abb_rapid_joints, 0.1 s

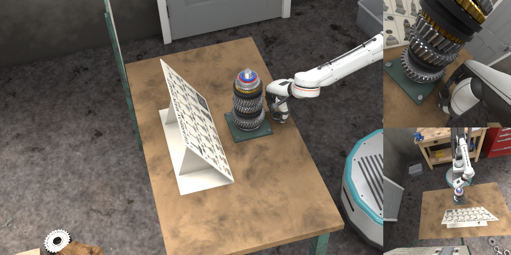R joints -8 17 90 -63 83 69, 662 -48 23, -1 0 -100, 30 -95 0, 27, tips 20 33 177, 22 99 178, 9 64 89, -14 61 79, -31 60 72. Torso joints 237. Camera 1065 1255 1510, -4 -66 -75, -98 15 -9
MoveAbsJ [-7.7,17.4,90.4,-63.0,83.0,69.2], vmax, fine, tool0;
g_MoveTo 27.0;
Set_thumb [19.8,33.3,176.8];
Set_index [22.1,98.6,178.1];
Set_middle [9.3,64.4,88.7];
Set_ring [-14.2,60.5,79.2];
Set_little [-31.3,60.0,72.3];
Set_torso [237.2];

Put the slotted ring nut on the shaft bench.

MoveAbsJ [-7.8,16.9,88.9,-63.4,85.1,67.1], vmax, fine, tool0;
g_MoveTo 28.8;
Set_thumb [19.9,31.4,176.8];
Set_index [22.0,100.0,178.1];
Set_middle [9.4,64.4,88.6];
Set_ring [-14.7,60.3,79.2];
Set_little [-30.7,59.9,72.4];
